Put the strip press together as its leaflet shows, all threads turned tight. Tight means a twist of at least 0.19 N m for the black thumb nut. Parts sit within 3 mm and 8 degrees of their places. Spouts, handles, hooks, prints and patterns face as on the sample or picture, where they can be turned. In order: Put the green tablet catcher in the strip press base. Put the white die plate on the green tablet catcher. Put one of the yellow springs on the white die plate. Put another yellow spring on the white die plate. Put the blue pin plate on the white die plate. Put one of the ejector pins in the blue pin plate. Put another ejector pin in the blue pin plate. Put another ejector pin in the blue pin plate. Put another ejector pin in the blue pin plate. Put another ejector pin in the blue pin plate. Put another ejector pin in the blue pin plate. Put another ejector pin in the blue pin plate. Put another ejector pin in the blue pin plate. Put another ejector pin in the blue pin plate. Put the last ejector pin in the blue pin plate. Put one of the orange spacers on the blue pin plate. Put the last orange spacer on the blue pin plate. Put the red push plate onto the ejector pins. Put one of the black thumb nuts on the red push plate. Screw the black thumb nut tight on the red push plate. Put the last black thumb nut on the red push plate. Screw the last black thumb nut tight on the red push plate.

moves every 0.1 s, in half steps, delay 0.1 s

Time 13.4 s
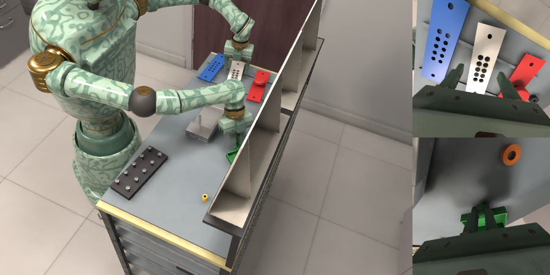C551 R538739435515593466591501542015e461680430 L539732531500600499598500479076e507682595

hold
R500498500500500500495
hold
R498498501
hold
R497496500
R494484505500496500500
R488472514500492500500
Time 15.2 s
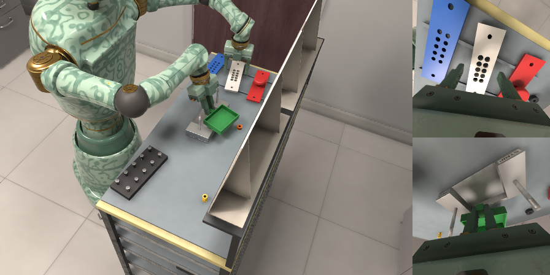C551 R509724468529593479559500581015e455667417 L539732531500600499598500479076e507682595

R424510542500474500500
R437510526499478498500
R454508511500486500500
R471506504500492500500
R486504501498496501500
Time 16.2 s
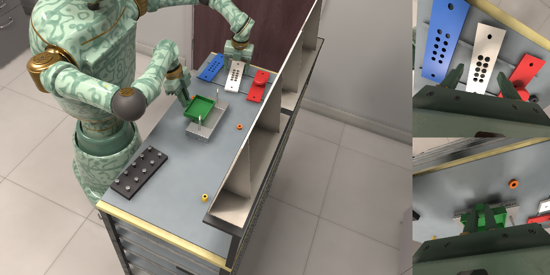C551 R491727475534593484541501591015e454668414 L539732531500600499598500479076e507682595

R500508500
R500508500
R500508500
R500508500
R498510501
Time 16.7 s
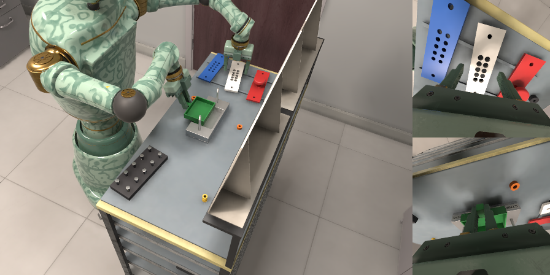C551 R492730475534593484541501591015e454669414 L539732531500600499598500479076e507682595

R498518501
R500524500
R509522496
R519514492
R523508488
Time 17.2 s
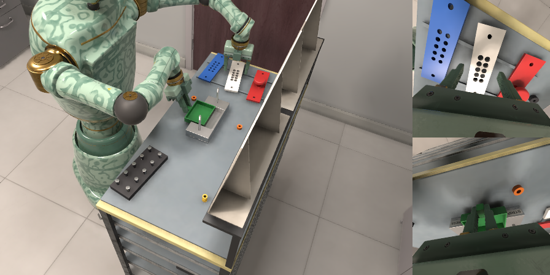C551 R493735475534593484541501591015e455673415 L539732531500600499598500479076e507682595

R523502488e496510495
R517500490
R513500493
R508500497
R502498499499500498511
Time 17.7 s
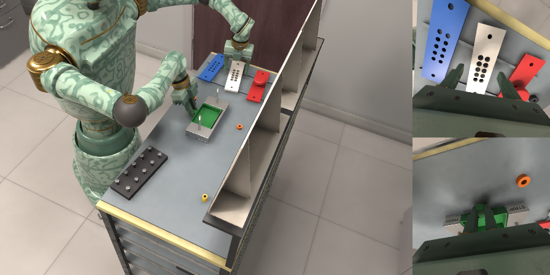C551 R499736472534593484541501591015e454674414 L539732531500600499598500479076e507682595

hold
hold
hold
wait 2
R492484503 L498508494
R486468505 L497518490
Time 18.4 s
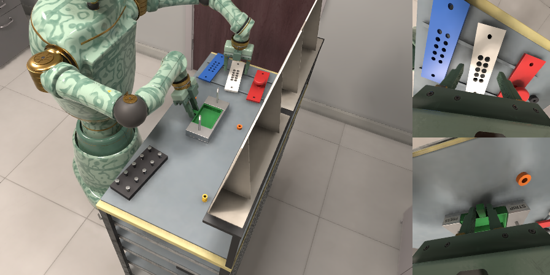C551 R498736472534593484541501591026e454673414 L539732531500600499598500479076e507683595

R475460493501502502500 L497522492
R465460479502504503500 L498522497
R460460448502506503500 L499518498
R464462423502508503509 L499510498500502500474
R478470405502508503500e435492424
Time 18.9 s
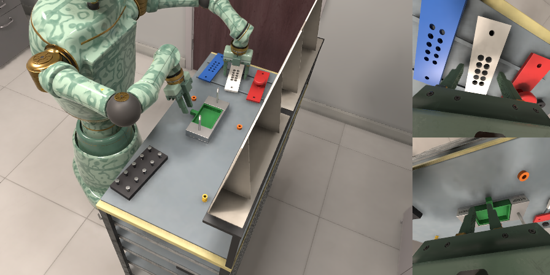C551 R491725465532593484544500590026e446666403 L539737529500600499598500479076e507685594

R494484396502508503500 L498500501
R509494393504508505500
R517500394502508503500
R523506395501508504500 L498500501500500500493
R528510396501510504500
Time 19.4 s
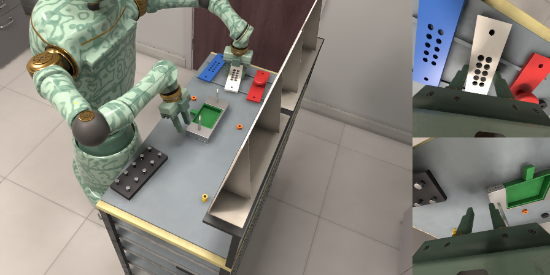C551 R492723437528595485550499586035e429667388 L539738529500600499598500479055e507686594

R531512399502510503500
R531512399502508503500 L500500500
R532514398500508503500
R535516398500508503500
R534514401501508502500
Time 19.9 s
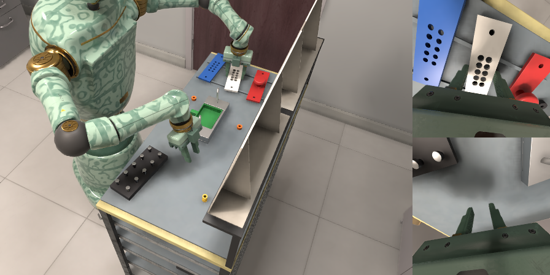C551 R501726409523596485557500582035e423670384 L539738529500600499598500479055e507686594

R531512406501508502500
R526510417500508503500
R521508430500506503500
R514504451
R506502471500502500500
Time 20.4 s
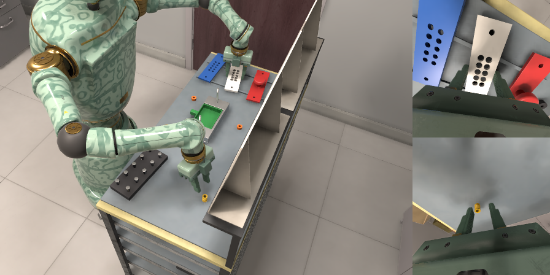C551 R508729386519597485562500578035e425672385 L539738529500600499598500479055e507686594

R502500489
R500498497
hold
hold
L498482497
L495460494
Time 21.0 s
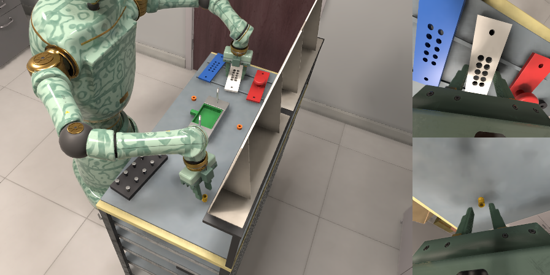C551 R508730384519597485563500578035e426672385 L539737529500600500598500479055e507685594

L485432479499504498500
L476414463499506498500
L467412447500508500500
L460420438500508500500
L453432428500508500500
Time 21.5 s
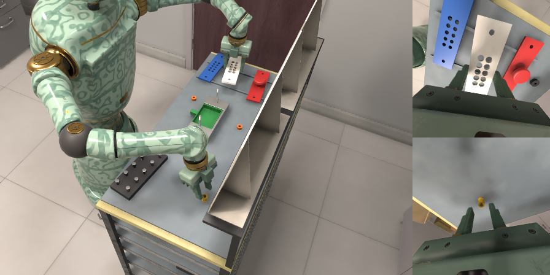C551 R508730384519597485563500578035e426672385 L533718520501600499597499474055e511673587

L448442422500508500500
L445452417500508500500
L445464414500508500500
L443474411498508501500
L440484410498508501500
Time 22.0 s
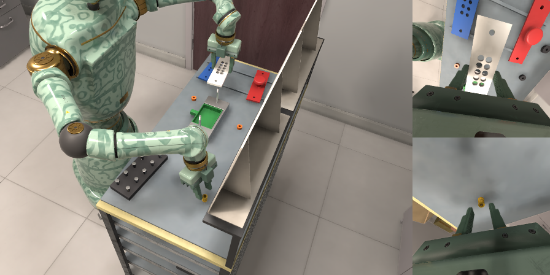C551 R508730384519597485563500578035e426672385 L519705498501600500594499467055e513663566

L440494410499508498500
L441504412499508498500e492506414
L448514424498508501500e491514423
L459522440498506501500
L473520460499504498500
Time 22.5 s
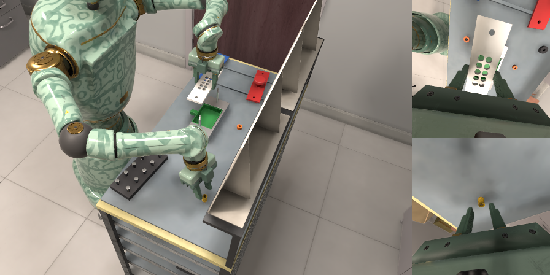C551 R508730383519597485563500578035e426672385 L504706475500600500592500460055e511663545

L482516476
hold
L499502498
hold
hold
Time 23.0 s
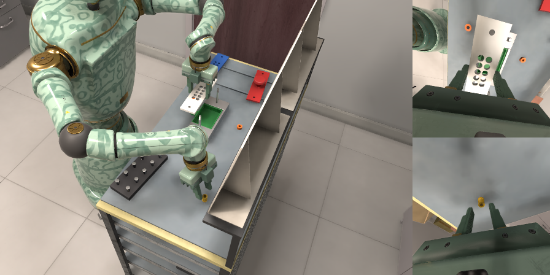C551 R508730384519597485563500578035e426672385 L501709471501600499591499459055e511664542

hold
hold
L500498503
hold
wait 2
L513498493
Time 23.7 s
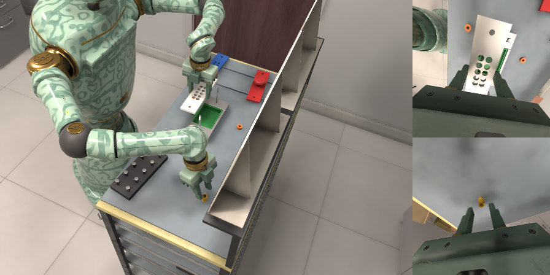C551 R508730384519597485563500578035e426672385 L501709471501600499591499459055e511664542

L525500487501500502500
L533502484500500503500
L534504483
L527504486
L516506491
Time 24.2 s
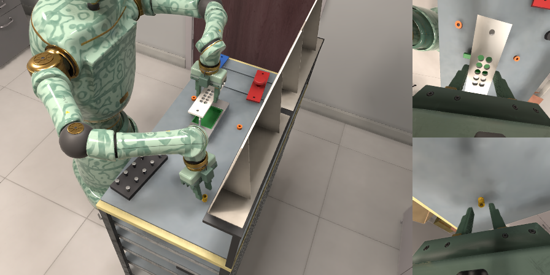C551 R508730384519597485563500578035e426672385 L509710467499600500591501459055e510666538

L506506495500500500500
L502506499
L498508501
L498512501
L498524501
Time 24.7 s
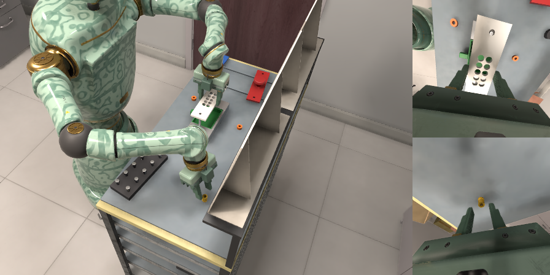C551 R508730384519597485563500578035e426672385 L510713466499600499591500459055e510668537

L500540503
L500548503
L500554503
L500574503
L500582503
